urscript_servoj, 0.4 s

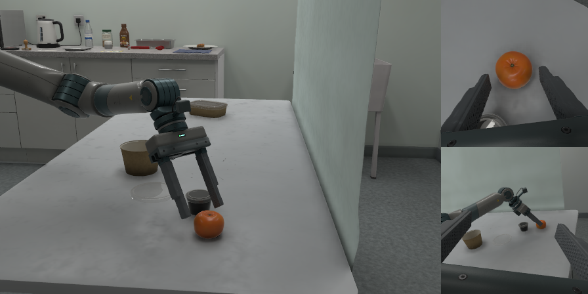R joints 34 13 -5 137 -113 78 18, 546 -31 331, 46 89 -7, 82 -45 -36, 128. L joints 63 35 -40 54 -125 67 -5, 888 444 52, 56 -9 -82, -16 -99 0, 74. Torso joints 598. Camera 1455 -160 435, -62 73 -29, 76 65 1
servoj([0.5931, 0.2272, -0.0920, 2.3842, -1.9735, 1.3545, 0.3079]) # right
rq_move(0) # right
servoj([1.1014, 0.6145, -0.6967, 0.9370, -2.1838, 1.1628, -0.0877]) # left
rq_move(108) # left
set_torso([0.598])

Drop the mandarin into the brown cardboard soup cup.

servoj([0.5931, 0.2271, -0.0918, 2.3854, -1.9729, 1.3546, 0.3082]) # right
servoj([1.1217, 0.5480, -0.7088, 0.7802, -2.1872, 1.0785, -0.1621]) # left
rq_move(120) # left
